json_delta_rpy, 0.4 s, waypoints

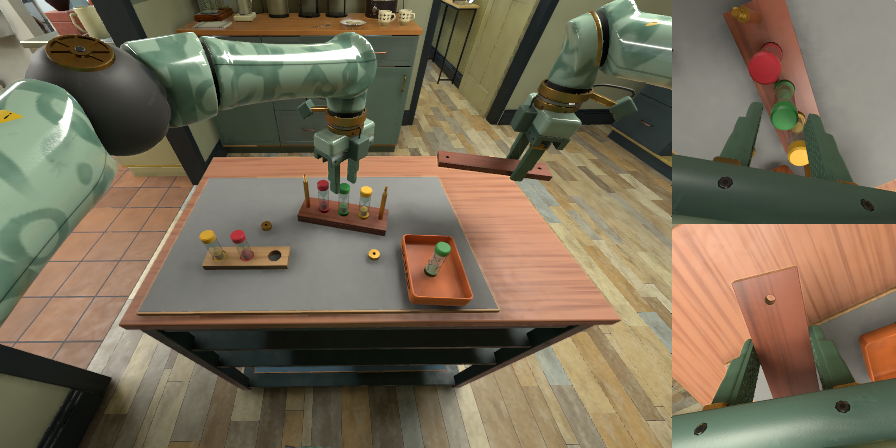R 654 -322 938, 0 0 -100, -99 15 0, 45. L 622 23 904, 0 0 -100, 75 -66 0, 40. Camera 207 6 1233, 66 5 -75, 8 -100 0

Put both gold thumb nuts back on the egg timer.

{"right": {"position": {"x": -0.2, "y": 0.2, "z": 0.4}, "rotation": {"roll": 0.0, "pitch": -0.1, "yaw": 0.0}, "grip": 0.36}, "left": {"position": {"x": -17.9, "y": 68.1, "z": 34.7}, "rotation": {"roll": -0.3, "pitch": -0.1, "yaw": -1.8}}}
